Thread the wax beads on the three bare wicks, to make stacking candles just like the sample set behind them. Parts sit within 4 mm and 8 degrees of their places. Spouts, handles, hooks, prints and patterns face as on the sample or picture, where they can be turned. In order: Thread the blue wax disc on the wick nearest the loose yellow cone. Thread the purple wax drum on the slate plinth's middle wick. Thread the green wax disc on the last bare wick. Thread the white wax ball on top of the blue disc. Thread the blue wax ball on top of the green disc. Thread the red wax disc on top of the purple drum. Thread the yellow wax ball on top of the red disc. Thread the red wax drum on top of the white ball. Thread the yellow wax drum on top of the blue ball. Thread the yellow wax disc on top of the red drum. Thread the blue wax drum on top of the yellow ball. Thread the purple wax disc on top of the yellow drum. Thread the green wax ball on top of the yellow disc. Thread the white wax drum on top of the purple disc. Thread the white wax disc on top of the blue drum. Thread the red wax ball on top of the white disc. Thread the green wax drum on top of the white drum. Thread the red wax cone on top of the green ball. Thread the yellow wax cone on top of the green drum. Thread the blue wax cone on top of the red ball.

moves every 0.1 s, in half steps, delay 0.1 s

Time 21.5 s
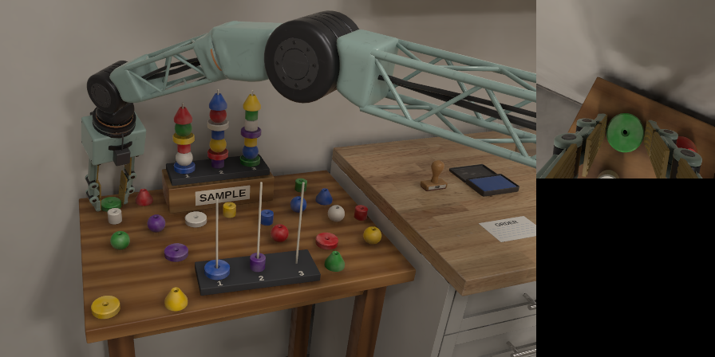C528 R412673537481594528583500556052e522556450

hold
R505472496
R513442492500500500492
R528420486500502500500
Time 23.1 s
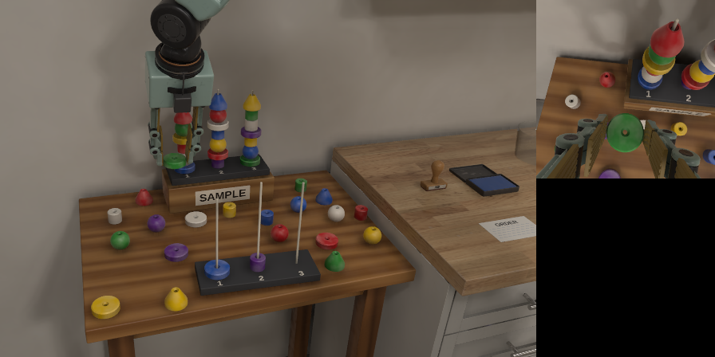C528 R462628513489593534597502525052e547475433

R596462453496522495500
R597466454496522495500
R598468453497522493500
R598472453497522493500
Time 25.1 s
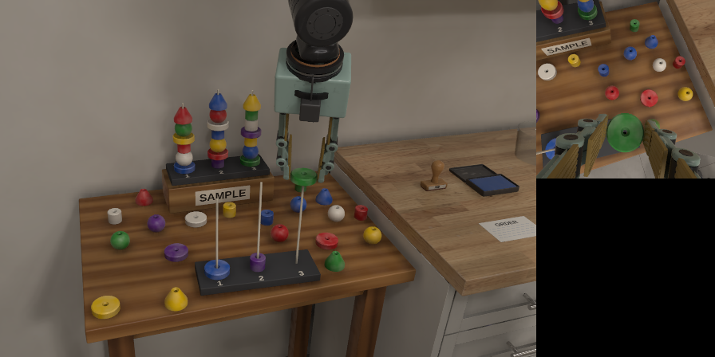C528 R525619480503594534599500490052e575441415

R500540500
R500558500
R499578502
R500594500
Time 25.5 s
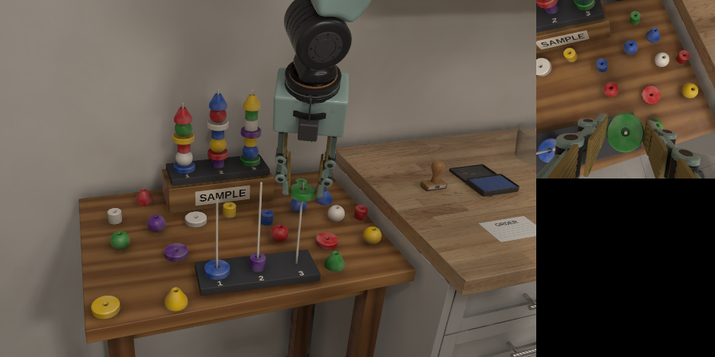C528 R525631480504594534599500490052e568448420

R497602500
R500604500
R500602500
R500600500
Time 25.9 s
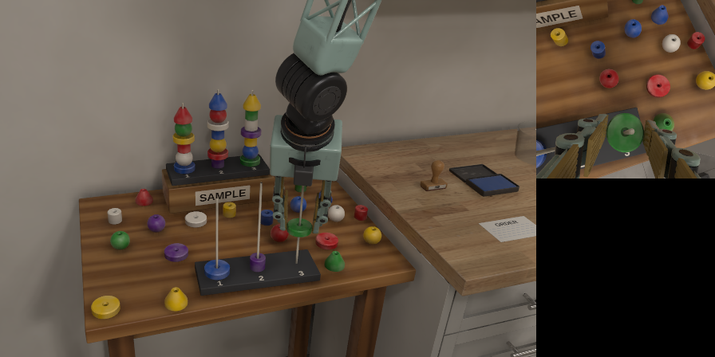C528 R525653480504594534599500490052e555463428

R500584500
R500562500
R500536500
R499518502500500500510
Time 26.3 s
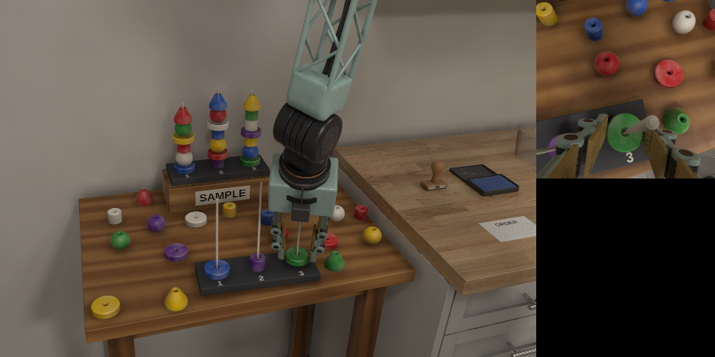C528 R524667480503594534599500490052e548474433

R500506500
R500502500
hold
hold
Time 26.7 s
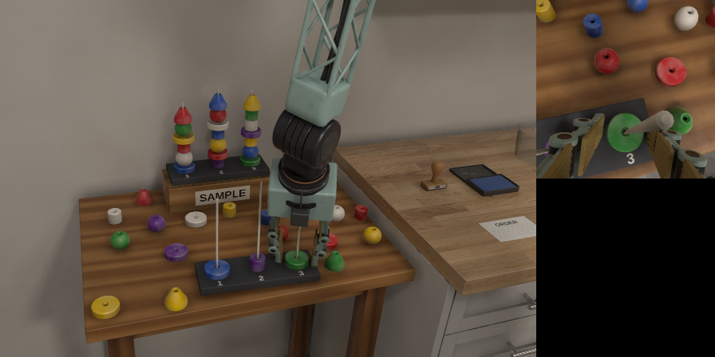C528 R525668480504594534599500490062e547475433

hold
R504486522
R507474542499500502492
R513468554494502501500
R515470555492504501500
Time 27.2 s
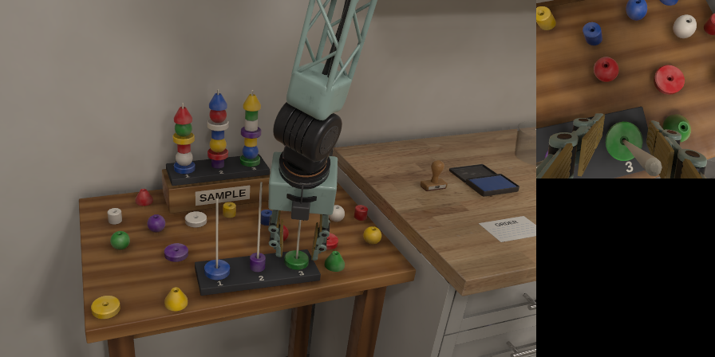C528 R526665485503594534599500490057e553472437

R512472555490504503500
R516474553490506503500
R519480548489506502500
R519482548489506502500
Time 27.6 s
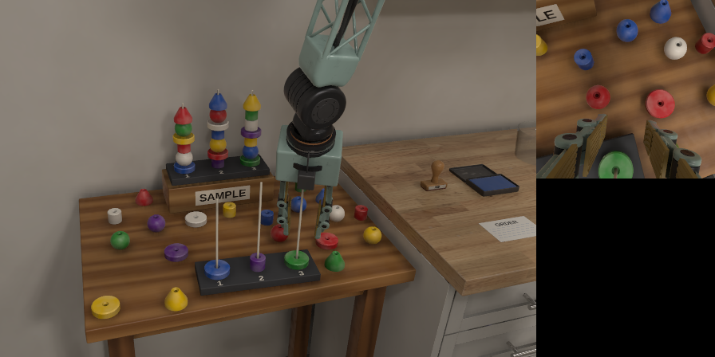C528 R529659496503596526599501486054e562469445

R522482551489506502500
R529486555488506503500
R534490559488506503500
R540494564485508504500
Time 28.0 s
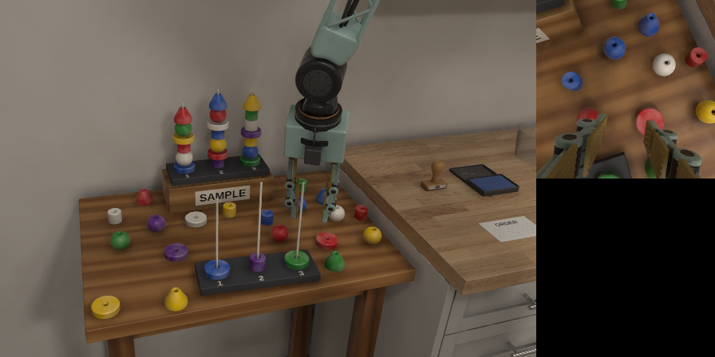C528 R534656508503598517598501481054e571469454

R548502570482508504500
R555516577481510506500
R558532577482508504500
R552538567488506503500
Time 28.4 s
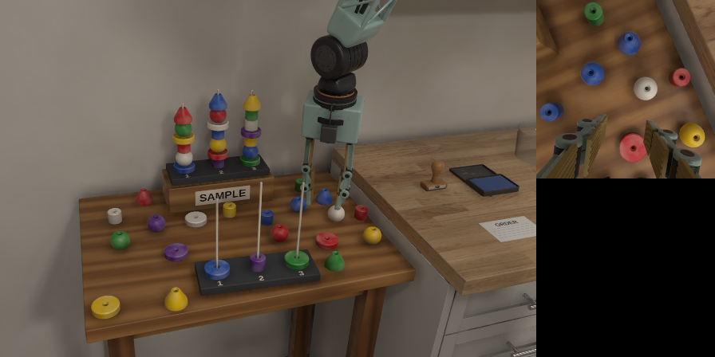C528 R544657523501600504597500475054e582475469

R540538551
R525530533
hold
R503504502
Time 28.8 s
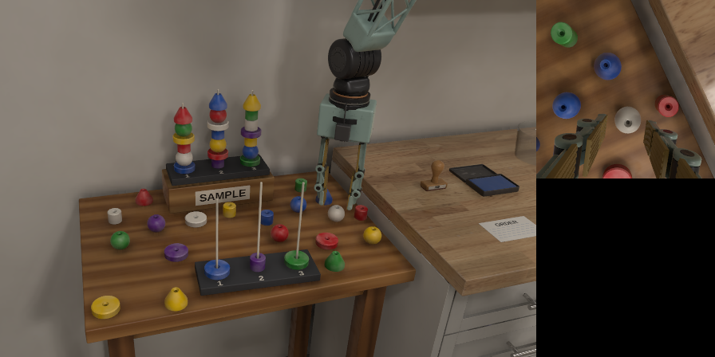C528 R552664533500600499596500473054e586482477

hold
R500500500501500498500
hold
hold
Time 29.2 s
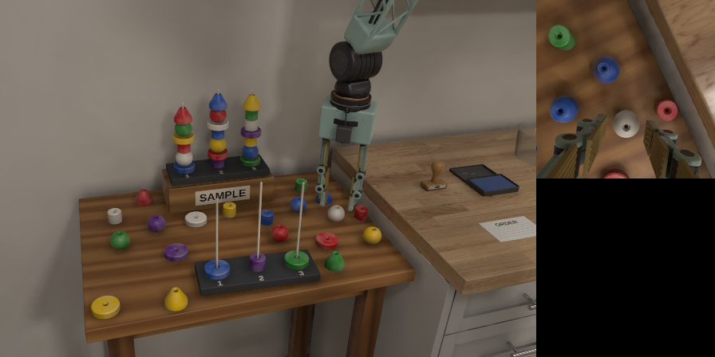C528 R552664533500600500596500473054e586482477

R500526500
R500548500
R500548500
R500524500502500501481
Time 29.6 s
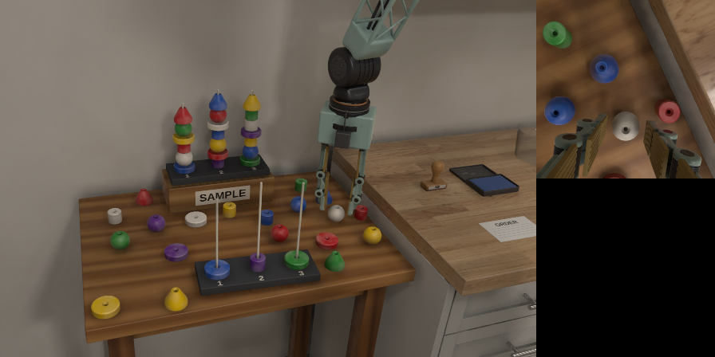C528 R552671533500600500596499473054e584487479

hold
R500504500
hold
hold
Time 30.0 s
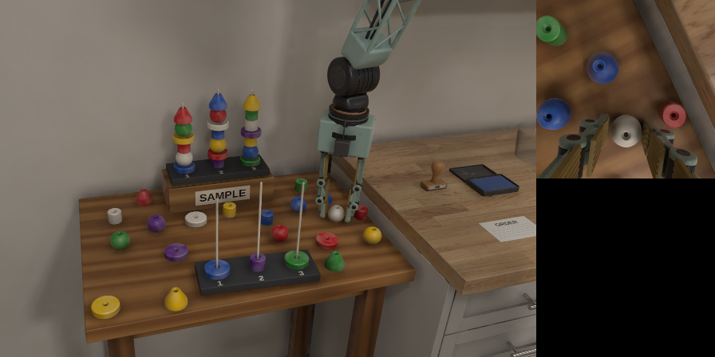C528 R552673533500600500596500473042e584487480

hold
R500502500500500500493
R500502500500500500504
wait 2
R495476496
R486448492
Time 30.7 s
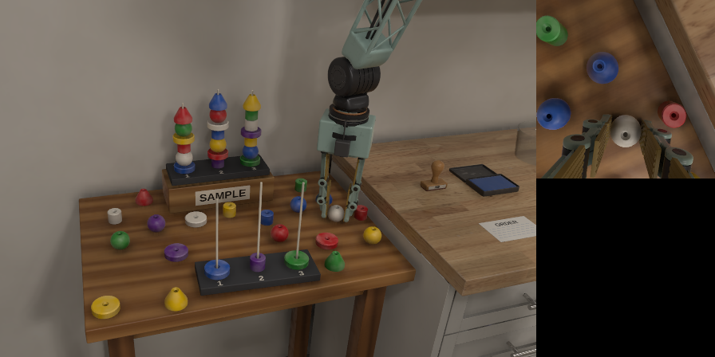C528 R552672532500600500596500473041e584486479

R472424480498498499500
R457418471498496499500
R445420463498490499500
R440422457498484499500
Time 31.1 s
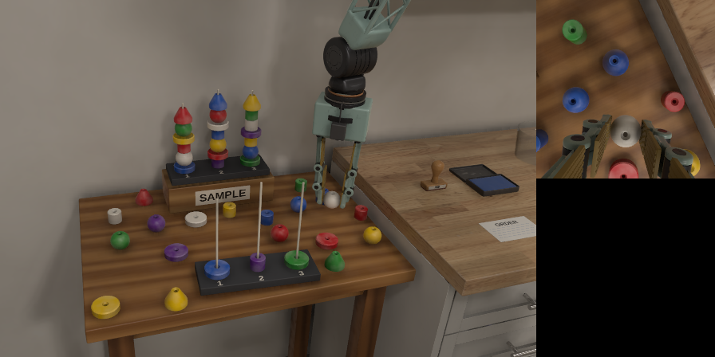C528 R545657528500600501597501475041e583475469

R435432453498482499500
R432436451497482500500
R430440450497480500500
R430442447497480500500
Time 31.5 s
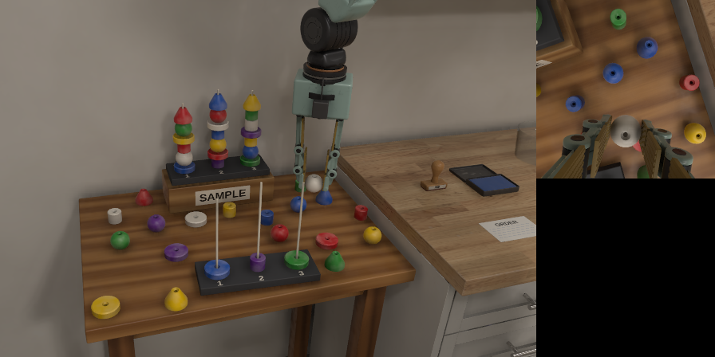C528 R531642518500600501599500488041e578466457

R428446443497482500500
R429450441497482500500
R427454440499480502500
R427458437499480502500
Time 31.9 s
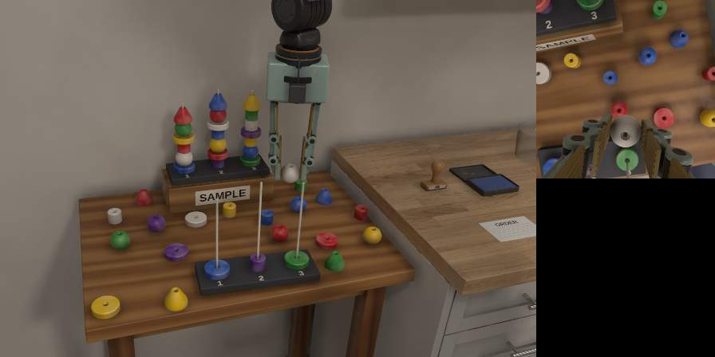C528 R514630504501600501600499504041e572460445

R426464434499482502500
R427468430497482500500
R430474427497482500500
R429478424497482500500
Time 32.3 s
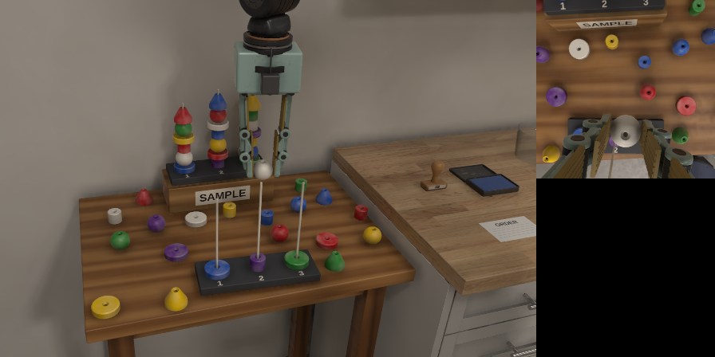C528 R501623491501600501599499516041e566458434

R430486422498486503500
R435494423498492503500
R449500434
R463502449
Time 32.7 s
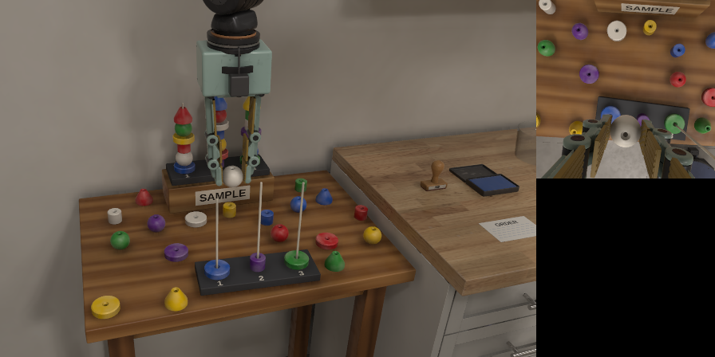C528 R487621475500600501597499525041e559457424

R482502474
R493502493
R500502500497500500500
hold
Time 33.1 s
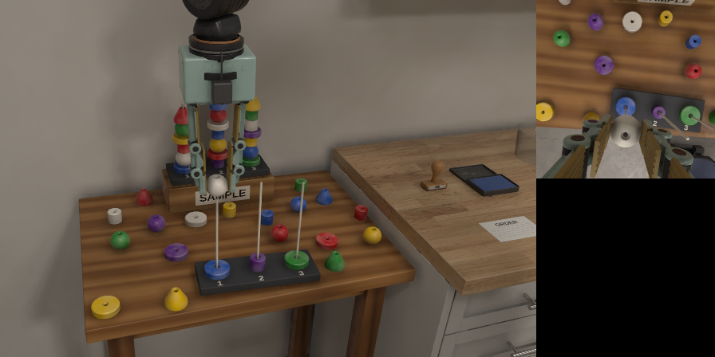C528 R483621470500600500597500524041e558458423

hold
R502506501
R500514500
R500522500
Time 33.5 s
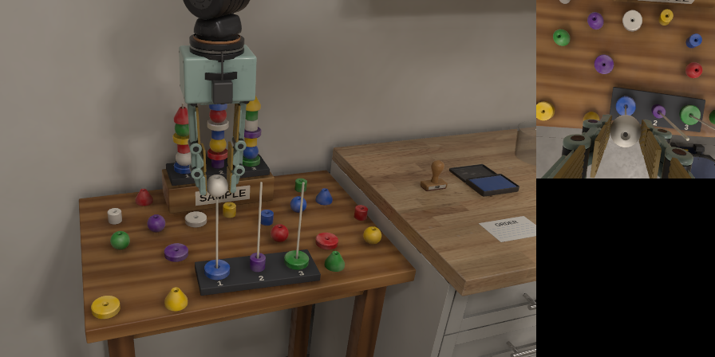C528 R483622470500600500597500525041e557458423

R500526500
R500540500
R500554500
R500568500
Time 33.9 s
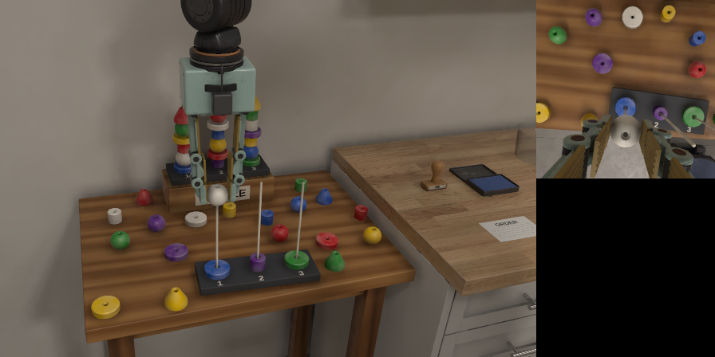C528 R483629470500600500597500525041e554463426

R500574500
R500576500
R500576500
R500574500
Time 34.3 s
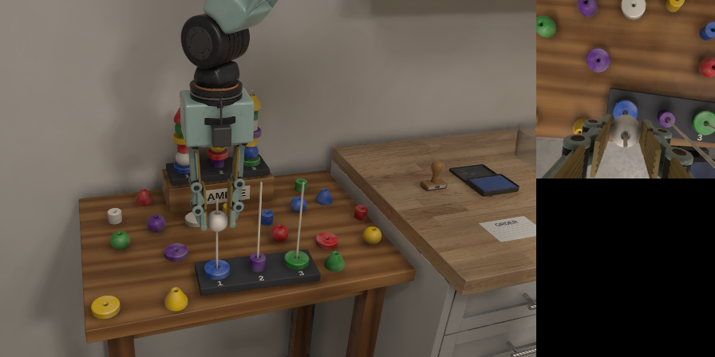C528 R483645470501600499597499525041e547472430

R500572500
R500568500
R500558500
R500538500
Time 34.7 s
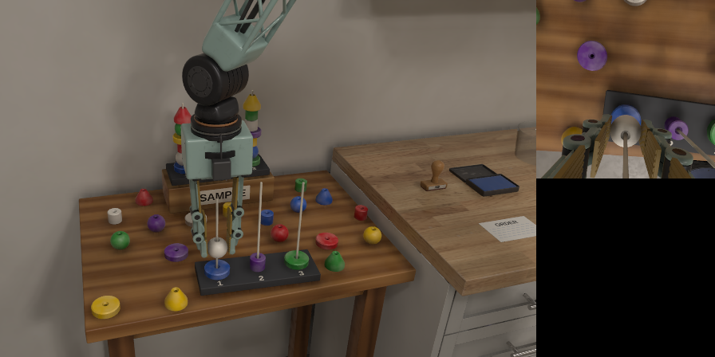C528 R483660470501600499597499525041e542481433

R500520500502500501511
hold
hold
R500500500
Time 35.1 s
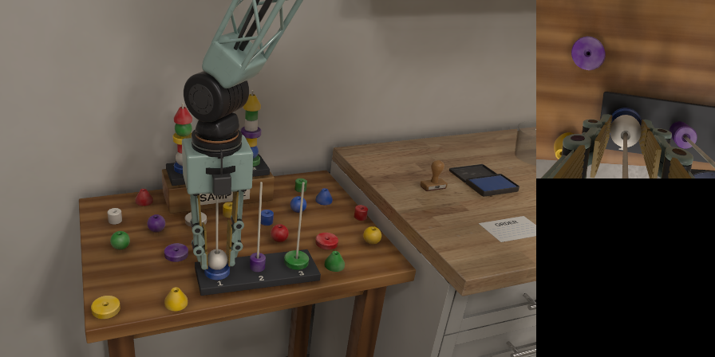C528 R483664470500600500597500525045e541483434

hold
hold
hold
hold
R495490524
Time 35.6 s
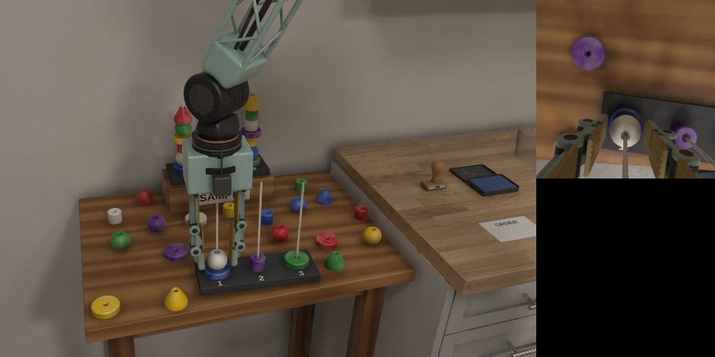C528 R483664470500600500597500525052e541483434

R493478551
R500470579
R511468594
R526470598
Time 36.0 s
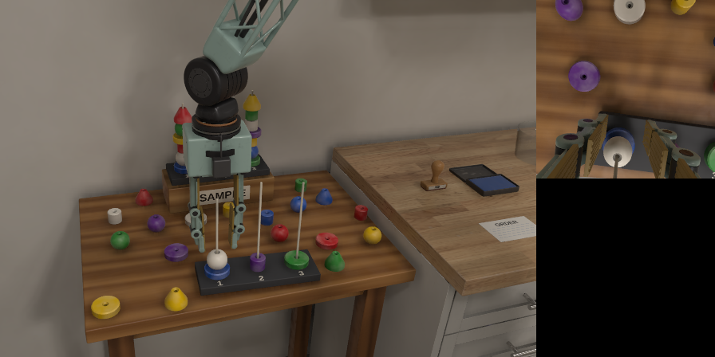C528 R483658484501600500597500525052e545483440

R541474596
R553482590
R560486588
R567490585
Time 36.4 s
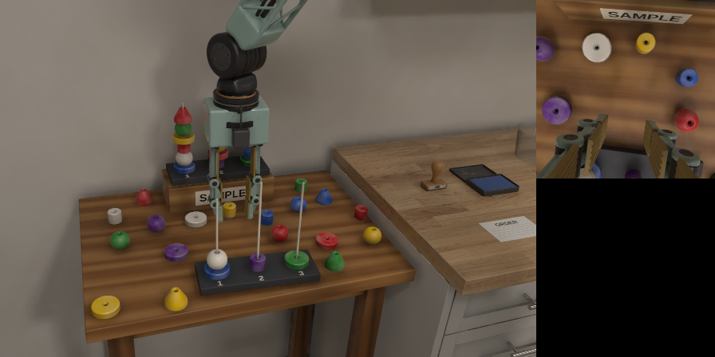C528 R493654504500600499597500525052e554483451

R572494582
R574500578
R575504577
R575512577
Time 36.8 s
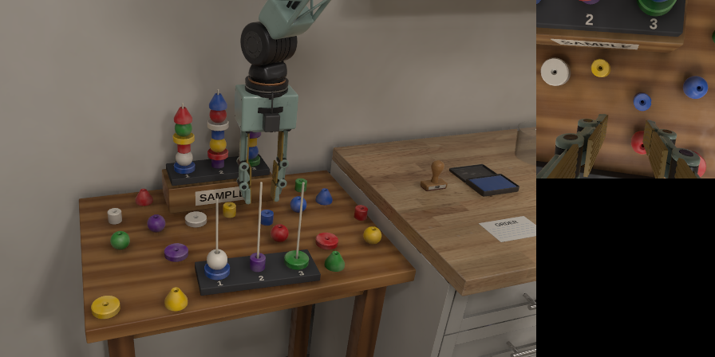C528 R509653521500600499597501525052e564483462

R574520576
R572532572
R567538568
R553542553
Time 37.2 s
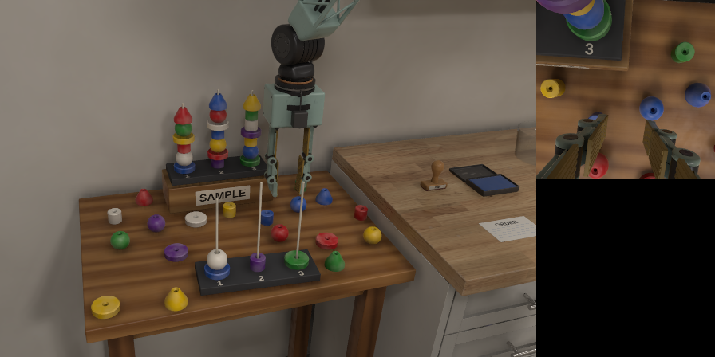C528 R524659537500600499597501525052e572489473

R537536537
R518522516
R506508505
hold
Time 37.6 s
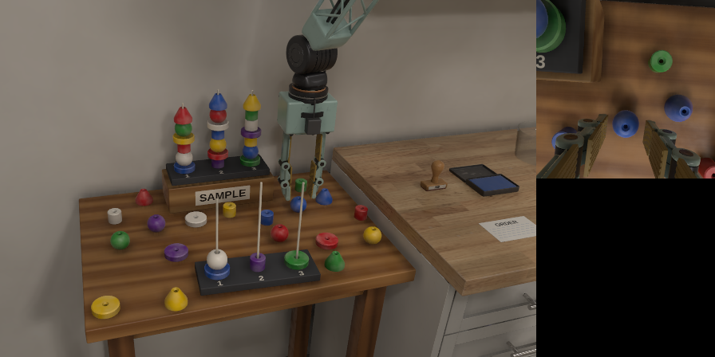C528 R529665542500600499597500525052e575493477

hold
hold
R498526499
R500548500
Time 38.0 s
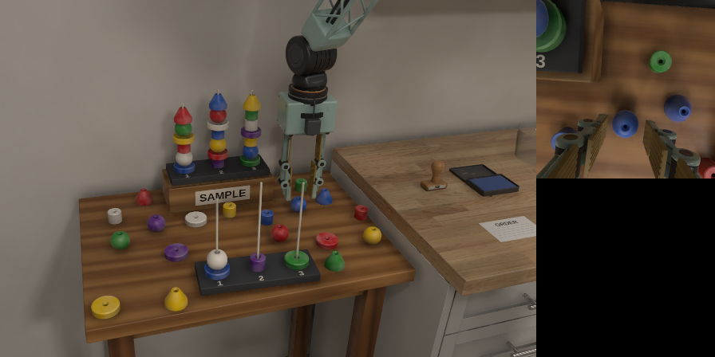C528 R529666541500600500597500525052e574493477

R499546502
R500522500500500500483
R500506500
hold
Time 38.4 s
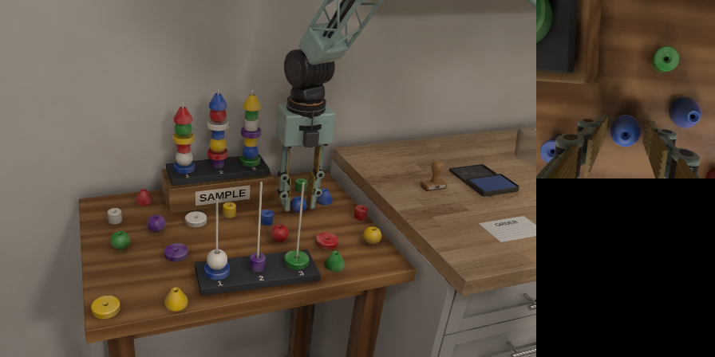C528 R529672542500600500597500525042e573498479

R500502500
hold
R500502500500500500493
R500502500500500500504
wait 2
R499476494
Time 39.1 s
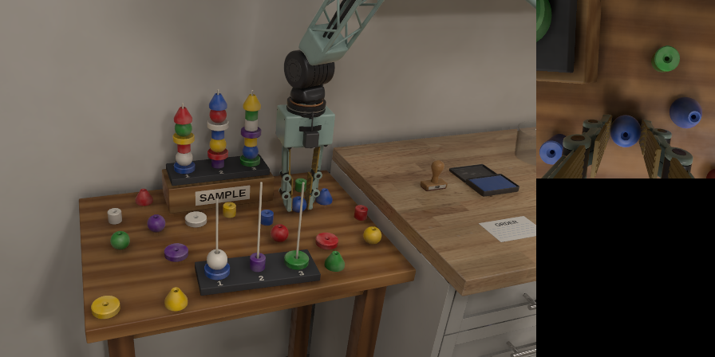C528 R529672542500600500597500525041e573498479

R500448490
R499418477
R497410463
R495406452
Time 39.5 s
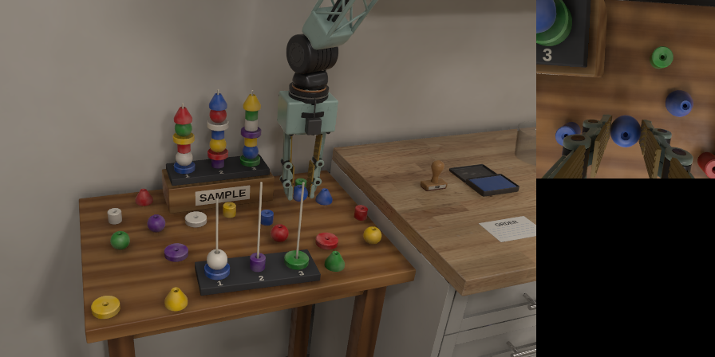C528 R529658537499600501597500524041e575485473

R495408445
R495414439
R495416435
R495420432
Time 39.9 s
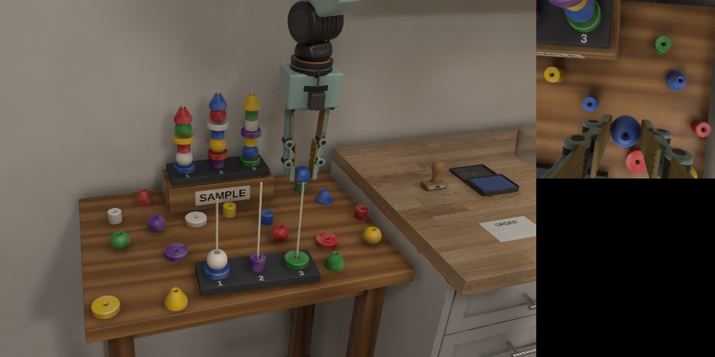C528 R528639525500600502597500525041e578469460

R494422426
R493428421
R494432416
R494440412
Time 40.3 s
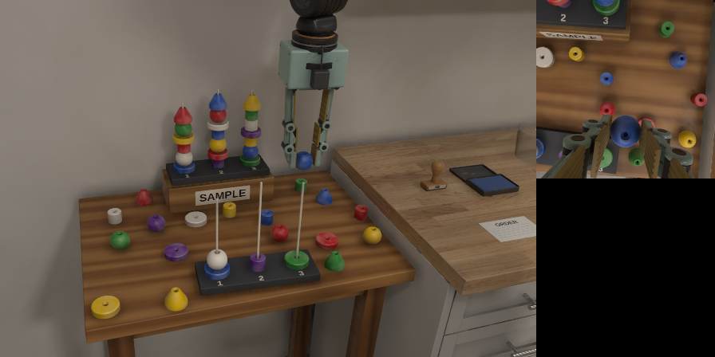C528 R527624509500600502597500524041e581454446

R492450408
R491464403
R491478400
R494492416
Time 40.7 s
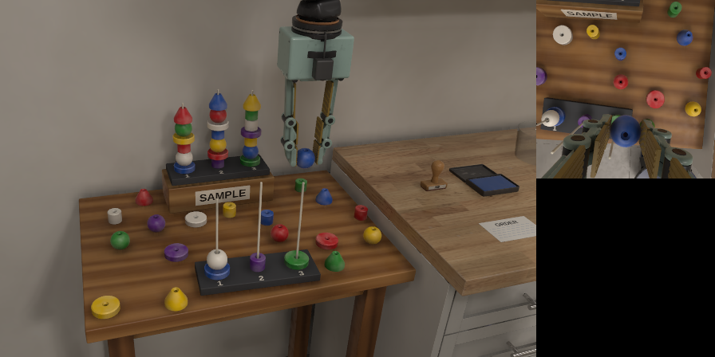C528 R525616489500600502597500524041e583444432

R495500439
R497506466
hold
R501500498497500500500
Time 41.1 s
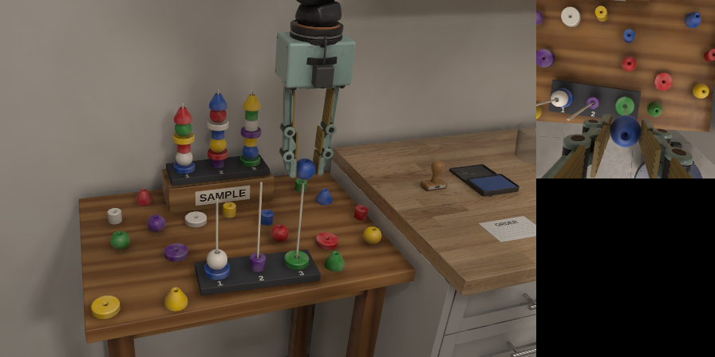C528 R525616480500600501597499525041e582443428

R500500500
hold
R500508500
R500514500
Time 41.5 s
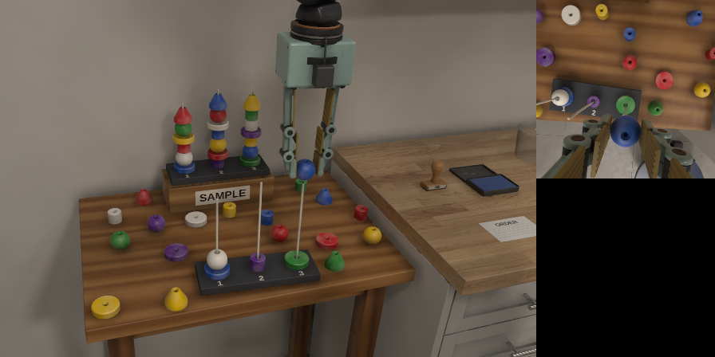C528 R525616480500600500597500525041e582443428

R500520500
R500526500
R500540500
R498556499
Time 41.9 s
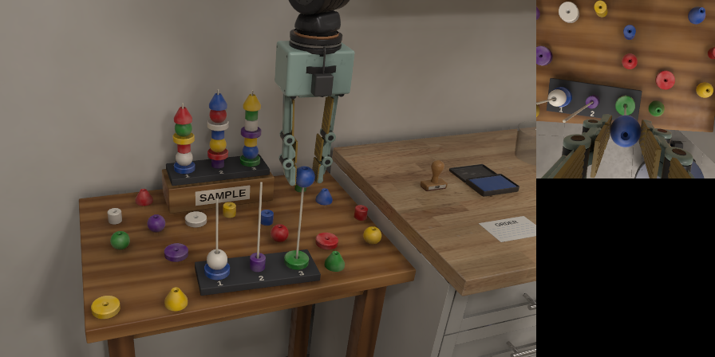C528 R525622480500600500597500525041e579446431

R500574500
R500586500
R499592502
R500592500
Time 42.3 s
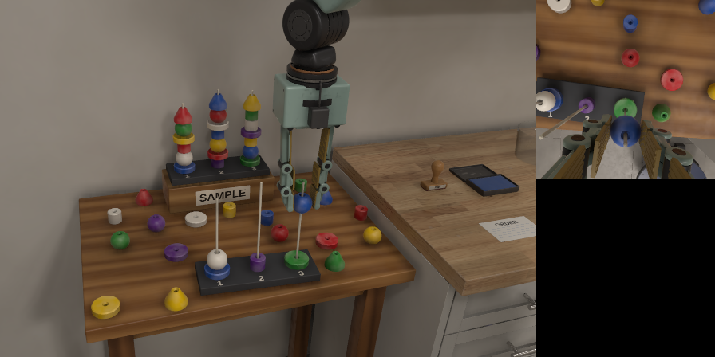C528 R525640480501600499597499525041e571456438

R500590500
R501588498
R501576498
R500560500
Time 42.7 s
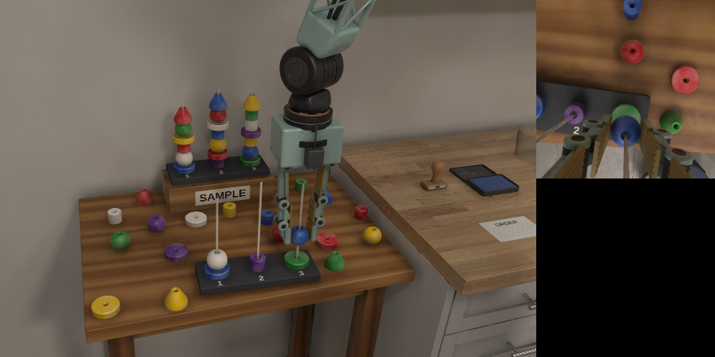C528 R525658480501600499597499525041e563468445

R500538500
R500522500502500501511
hold
hold
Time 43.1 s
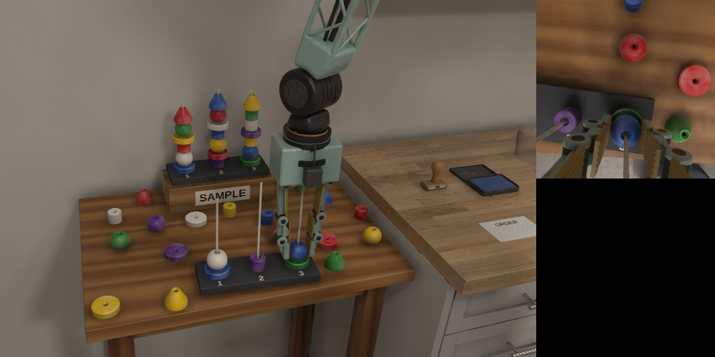C528 R525664480500600500597500525050e561472447

hold
R500500500
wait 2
R497488525
R494476553500500500512
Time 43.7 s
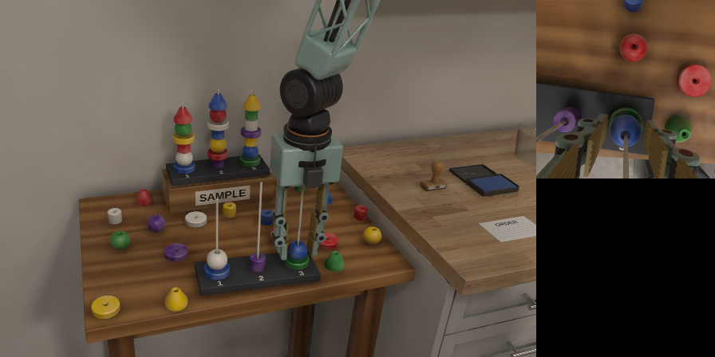C528 R524663482500600501597500525052e561472448

R506470574
R523474578
R547486576
R566502565
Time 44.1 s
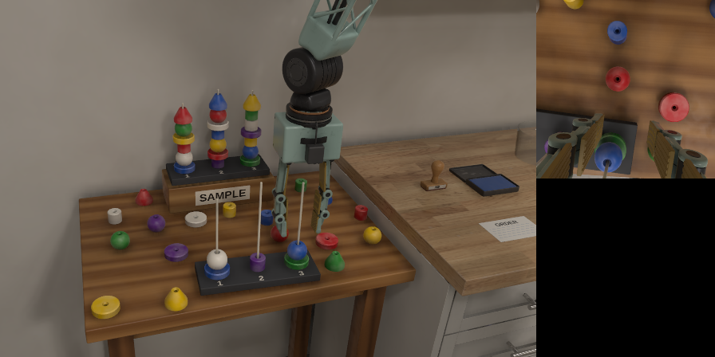C528 R529658498500600499597500525064e569471455

R571526549
R564544534
R546554521
R532550511
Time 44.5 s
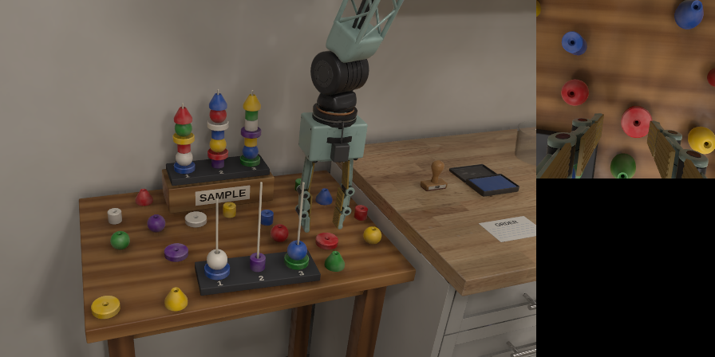C528 R542666506499600499597501525064e575476464

R515530503
R506510499
hold
hold
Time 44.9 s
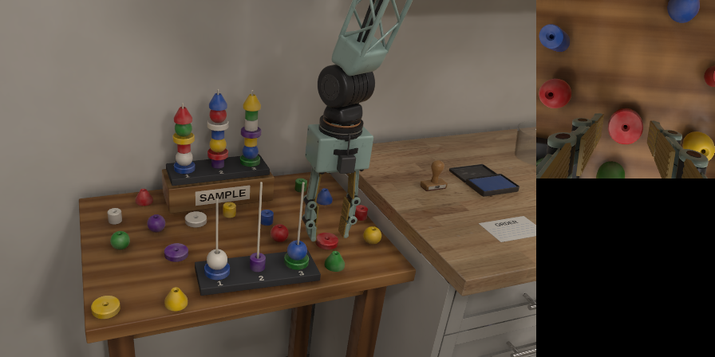C528 R544669506500600500597500525064e575478466

R498512499
R500520497
R501522498
R500514500500500500481
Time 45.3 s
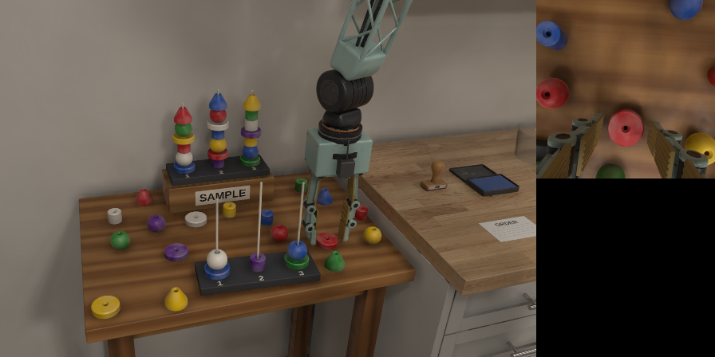C528 R544673506500600500597500525064e574481467

R500508500
hold
R500502500
hold
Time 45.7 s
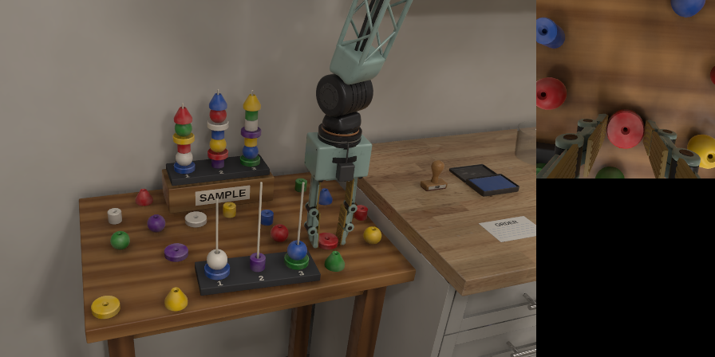C528 R544674506500600500597500525050e573481468

hold
hold
R500500500500500500494
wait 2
R498472499
R494438495
R484406491
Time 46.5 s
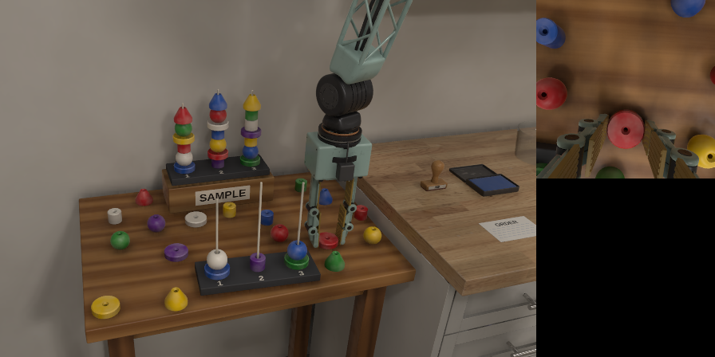C528 R544670506500600500597500525050e575477465

R477398488
R467394484
R461396479
R452400475
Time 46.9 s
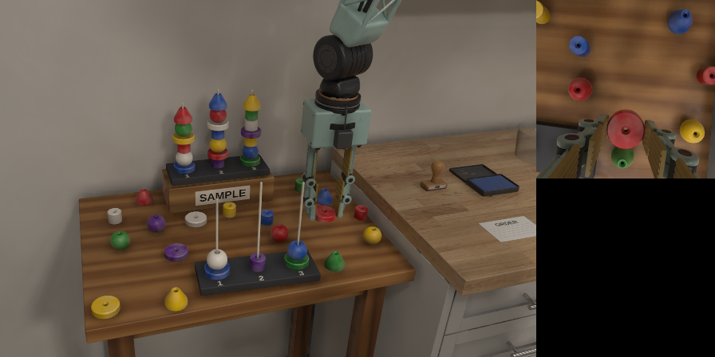C528 R538649503500600501597500525050e578462453

R447402471
R443406466
R439412461
R435422453
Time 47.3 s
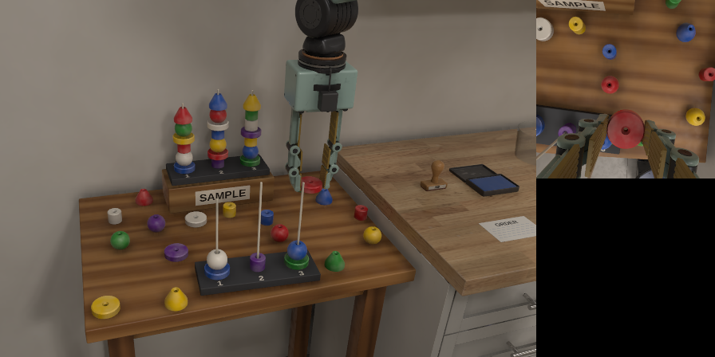C528 R527628496500600501597500524050e579452440

R431430445
R425450433
R424470428
R436492434
